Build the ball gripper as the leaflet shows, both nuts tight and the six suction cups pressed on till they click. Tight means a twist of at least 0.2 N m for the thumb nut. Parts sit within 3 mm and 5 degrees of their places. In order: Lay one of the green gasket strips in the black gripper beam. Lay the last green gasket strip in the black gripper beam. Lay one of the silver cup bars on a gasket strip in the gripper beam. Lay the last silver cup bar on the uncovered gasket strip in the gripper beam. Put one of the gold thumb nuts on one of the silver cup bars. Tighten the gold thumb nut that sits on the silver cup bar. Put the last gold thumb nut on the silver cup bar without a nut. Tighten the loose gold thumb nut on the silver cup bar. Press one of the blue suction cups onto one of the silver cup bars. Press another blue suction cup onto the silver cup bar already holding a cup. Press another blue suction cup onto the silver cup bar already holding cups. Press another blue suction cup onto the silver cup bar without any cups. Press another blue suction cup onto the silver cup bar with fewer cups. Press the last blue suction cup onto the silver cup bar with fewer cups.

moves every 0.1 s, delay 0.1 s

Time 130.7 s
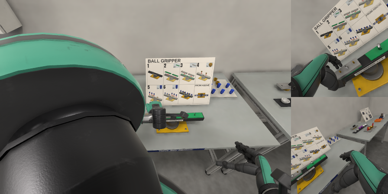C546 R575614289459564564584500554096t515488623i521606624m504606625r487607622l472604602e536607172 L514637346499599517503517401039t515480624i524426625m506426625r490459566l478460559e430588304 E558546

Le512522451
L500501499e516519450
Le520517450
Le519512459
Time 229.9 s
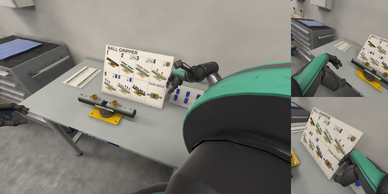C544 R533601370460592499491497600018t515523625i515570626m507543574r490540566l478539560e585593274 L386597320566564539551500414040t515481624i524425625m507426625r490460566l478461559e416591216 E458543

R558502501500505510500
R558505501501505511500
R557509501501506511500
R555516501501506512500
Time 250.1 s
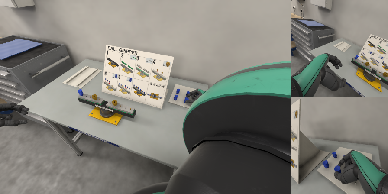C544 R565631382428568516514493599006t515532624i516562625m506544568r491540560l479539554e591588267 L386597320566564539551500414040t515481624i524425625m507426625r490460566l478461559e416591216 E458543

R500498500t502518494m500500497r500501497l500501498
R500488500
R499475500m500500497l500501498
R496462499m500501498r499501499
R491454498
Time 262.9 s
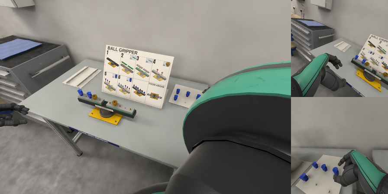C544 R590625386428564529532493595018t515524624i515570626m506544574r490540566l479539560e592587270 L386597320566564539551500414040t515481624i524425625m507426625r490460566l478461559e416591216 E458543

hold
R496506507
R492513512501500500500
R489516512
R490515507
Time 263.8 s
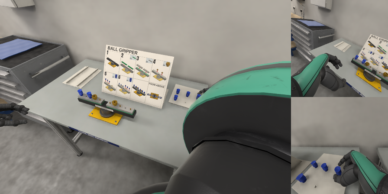C544 R586631390428563529532492595018t515524624i515570626m506544574r490540566l479539560e589590274 L386597320566564539551500414040t515481624i524425625m507426625r490460566l478461559e416591216 E458543

hold
Rt500505500i500494500
hold
Rt499505500i500493500
Rt500505500i501493500
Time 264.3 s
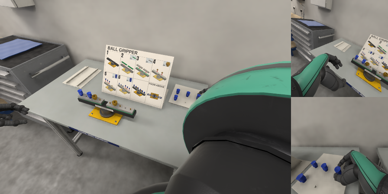C544 R586631390428563529532492595012t515528624i515565626m507544574r490540566l479539560e589590274 L386597320566564539551500414040t515481624i524425625m507426625r490460566l478461559e416591216 E458543

Rt500504500i501493500
Rt500501499i500497499
Rt501507498i501491497m500500499r500500499l500501499
Rt501514495i502486494m500500497r500500497l500500498
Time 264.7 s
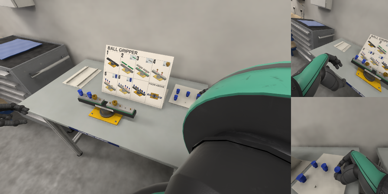C544 R586631390428563529532492595009t515529625i515561626m506544574r490540566l479539560e589590274 L386597320566564539551500414040t515481624i524425625m507426625r490460566l478461559e416591216 E458543

Rt502519494i503483494l501500497
Rm500500497r500500497l501500497
Rm500500497r500500497
Rm500500497r500500497l500500497
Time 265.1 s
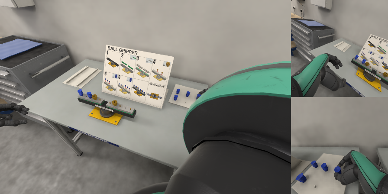C544 R586631390428563529532492595007t515530624i516560625m507544571r490540563l479539557e589590274 L386597320566564539551500414040t515481624i524425625m507426625r490460566l478461559e416591216 E458543

Rm500500497r500500497
hold
Rm500500497r499501498l500501498
R500498500
R500488500m500500497r500501498
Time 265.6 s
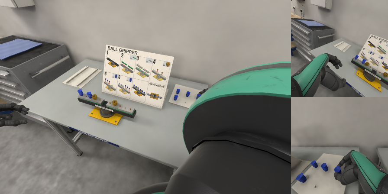C544 R586631390428563529532492595007t515530624i516560625m507544567r490540558l479540553e589590274 L386597320566564539551500414040t515481624i524425625m507426625r490460566l478461559e416591216 E458543

R500475500m500500497l500501499
R497462499500499500500
R492455496500498500500m500501498r499501499l500501499
R483452492
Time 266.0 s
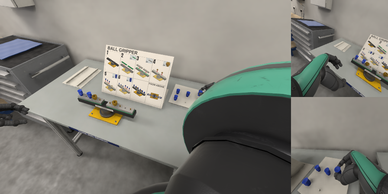C544 R585620390428564529531492595007t515530624i516560625m507544563r490541557l478541552e592587272 L386597320566564539551500414040t515481624i524425625m507426625r490460566l478461559e416591216 E458543

R474455489500498501500e514485482
R464462486500497501500r500502499l500501499
R458469484
R452478482500497500500
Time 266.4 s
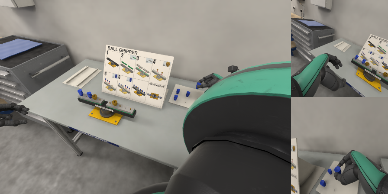C544 R574604385427563526528493596007t515530624i516560625m507545563r490543556l478542551e597581265 L386597320566564539551500414040t515481624i524425625m507426625r490460566l478461559e416591216 E458543

R450486482500497500500
R448492482500497501500
R447497483500497501500
R446499484500497501500
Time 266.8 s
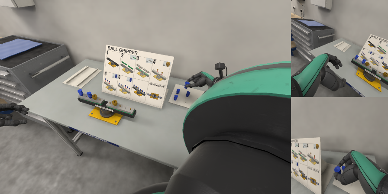C544 R553599377426563524525493597007t515530624i516560625m507545563r490543555l478542550e598580259 L386597320566565539551500414040t515481624i524425625m507426625r490460566l478461559e416591216 E458543

R445499485500497500500
R445500486500497500500
R444500487500497500500
R444500489500497501500
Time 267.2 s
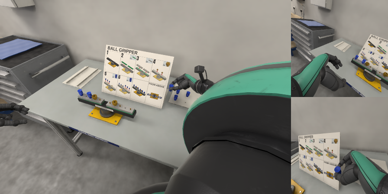C544 R532599371426563521521493597007t515530624i516560625m507545563r490543555l478542550e594584258 L386597320566565539551500414040t515481624i524425625m507426625r490460566l478461559e416591216 E458543

R444500489500497501500e482518512
R444500490500497500500e479519515
R444500491500497500500
R444499493500497500500
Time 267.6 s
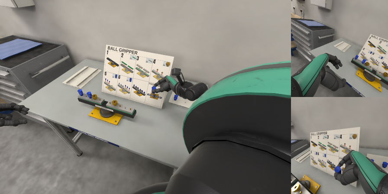C544 R509599366424563519518493598007t515530624i516560625m507545563r490543555l478542550e587592262 L386597320566565539551500414040t515481624i524425625m507426625r490460566l478461559e416591216 E458543

R443500494500497500500
R443499495500497500500
R443500495500497500500
R443499496500497500500
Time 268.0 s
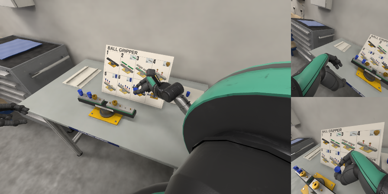C544 R487599364424562516514493599007t515530624i516560625m507545563r490543555l478542550e574601270 L386597320566565539551500414040t515481624i524425625m507426625r490460566l478461559e416591216 E458543

R443499497500497500500e461511522
R444500499500497500500e461509522
R445501500500497500500e460506519
R449503501e461504515
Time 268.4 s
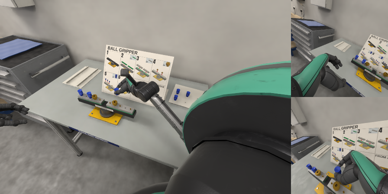C544 R464599363423563513511493599007t515530624i516560625m507545563r490543555l478542550e558606278 L386597320566565539551500414040t515481624i524425625m507426625r490460566l478461559e416591216 E458543

R454505501500498500500e466501513
R463511501e481498516
R472514502500498500500e490497514
R483516502e495498507
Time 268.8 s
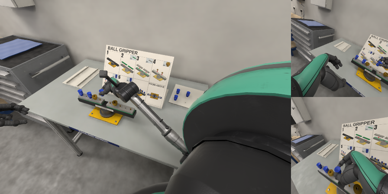C544 R448601364423563511508493599007t515530624i516560625m507545563r490543555l478542550e545607284 L386597320566564539551500414040t515481624i524425625m507426625r490460566l478461559e416591216 E458543

R490516501e496500501
R496510500
R499504500
R500500499
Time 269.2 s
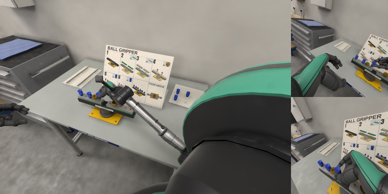C544 R443607364423563510507493599007t515530624i516560625m507545563r490543555l478542550e543606286 L386597320566564539551500414040t515481624i524425625m507426625r490460566l478461559e416591216 E458543

hold
hold
R500502501499500499500
R499504501498500498500
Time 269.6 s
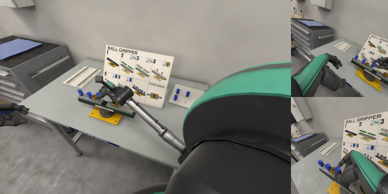C544 R443607364423563510507493599007t515530624i516560625m507545563r490543555l478542550e543606286 L386597320566564539551500414040t515481624i524425625m507426625r490460566l478461559e416591216 E458543

R499506501
R499506500
R500504500499500500500t503518494
hold
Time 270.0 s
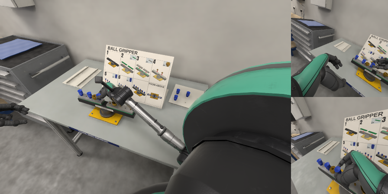C544 R442609365424564509507495600007t515530624i516560625m507545563r490543555l478542550e543606286 L386597320566564539551500414040t515481624i524425625m507426625r490460566l478461559e416591216 E458543

hold
hold
R500503500
R500505500
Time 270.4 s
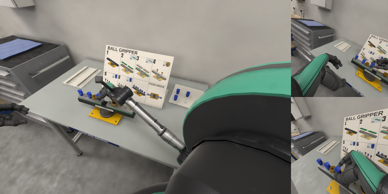C544 R443609365424564508507495600007t516531624i516560626m507545563r490543555l478542550e543606286 L386597320566564539551500414040t515481624i524425625m507426625r490460566l478461559e416591216 E458543

R500507500
R500508500
R500509499
R500510499t499517495
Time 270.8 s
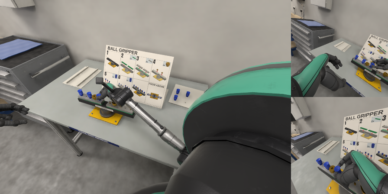C544 R442611365423564509507495600007t518531624i516560626m507545563r490543555l478542550e543606286 L386597320566564539551500414040t515481624i524425625m507426625r490460566l478461559e416591216 E458543

hold
hold
R499503499
R499500500
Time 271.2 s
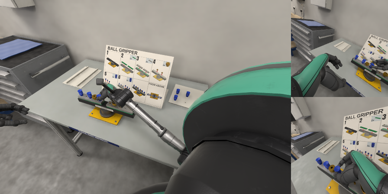C544 R442611365423563509507495600007t518531624i516560626m507545563r490543555l478542550e543606286 L386597320566564539551500414040t515481624i524425625m507426625r490460566l478461559e416591216 E458543

R499499500
hold
hold
R500499499
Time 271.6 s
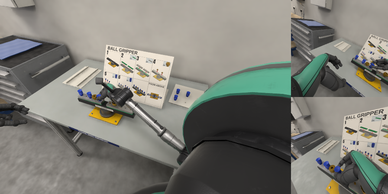C544 R442611365424564508507495600007t516531624i516560626m507545563r490543555l478542550e543606286 L386597320566564539551500414040t515481624i524425625m507426625r490460566l478461559e416591216 E458543

R500498500
hold
hold
hold
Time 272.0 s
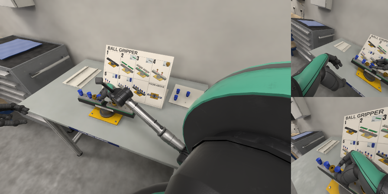C544 R442611365424564508507496600007t516531624i516560626m507545563r490543555l478542550e543606286 L386597320566564539551500414040t515481624i524425625m507426625r490460566l478461559e416591216 E458543

hold
Rt500513496i502487495
R500500499t500504499i501495499
Rt500499500i500501500
Rt500499500i500501500
R500500500t500498500i500502500
Rt500498500i500502500
Rt500495500i499507500m500500502r500499501l500499501
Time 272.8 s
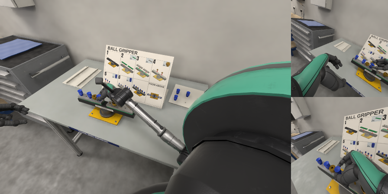C544 R442611365424564508507496600011t515528624i516563626m507545563r490543555l478542550e543606286 L386597320566564539551500414040t515481624i524425625m507426625r490460566l478461559e416591216 E458543

Rt500494500i499507500r500499502l501497503
Rt500497500m500499505r500498506l500499504
Rt500499500m500498508r500499504l501498504
R500493500m499498508r500499506l501499505
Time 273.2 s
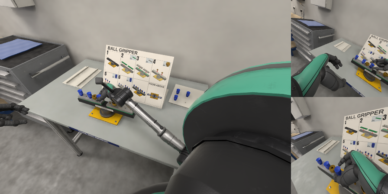C544 R442611365424564508507496600019t515523624i515570626m507544566r490541560l478540554e543606286 L386597320566564539551500414040t515481624i524425625m507426625r490460566l478461559e416591216 E458543

R501482500m499499504r500499505
R510476500500499500500m500500502l500500504
R526478499500497500500m500501502r500500502l500500502
R543486497500495500500r500500501
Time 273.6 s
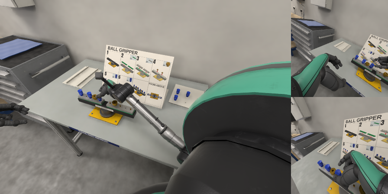C544 R445604365424564508506496600018t515523624i515571626m506543572r490540565l478539559e543606287 L386597320566564539551500414040t515481624i524425625m507426625r490460566l478461559e416591216 E458543

R553493494500493500500
R557498493500493500500e562485494
R558500493500493499500
R557500493500494499500
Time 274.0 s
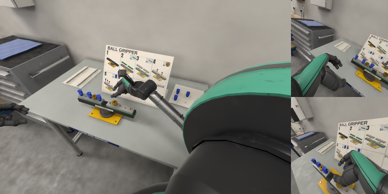C544 R465602362424565501498495600019t515523624i515571626m506544574r490540566l478539559e562603286 L386597320566564539551500414040t515481624i524425625m507426625r490460566l478461559e416591216 E458543

R557500493500495499500
R558499493500496500500
R559499495500497500500
R559499497500498500500
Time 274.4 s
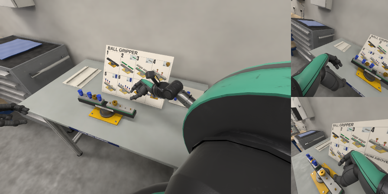C544 R488602358425566496491495599019t515523624i515571626m506544574r490540566l478539559e585592279 L386597320566564539551500414040t515481624i524425625m507426625r490460566l478461559e416591216 E458543

R558500500500499499500
R558500503
R558500506500501499500
R557500510500502499500e506492477
